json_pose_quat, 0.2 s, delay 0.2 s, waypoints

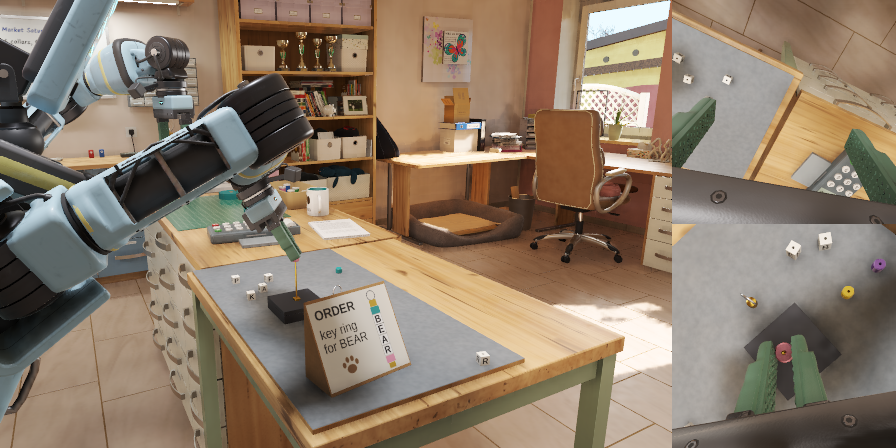R 534 -140 132, 36 -33 -87, -67 -75 1, 14. L 458 196 307, 0 0 -100, 0 100 0, 110. Base. Camera -3 -913 425, 62 74 -25, 77 -64 -1
{"right": {"position": [0.534, -0.140, 0.132], "rotation": [0.094, 0.904, -0.344, 0.237], "gripper": 0.014}, "left": {"position": [0.458, 0.196, 0.307], "rotation": [0.000, 0.000, 1.000, 0.000], "gripper": 0.110}, "base": [0.000, 0.000, 0.000]}

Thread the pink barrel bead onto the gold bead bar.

{"right": {"position": [0.534, -0.140, 0.108], "rotation": [0.095, 0.902, -0.347, 0.239], "gripper": 0.011}}
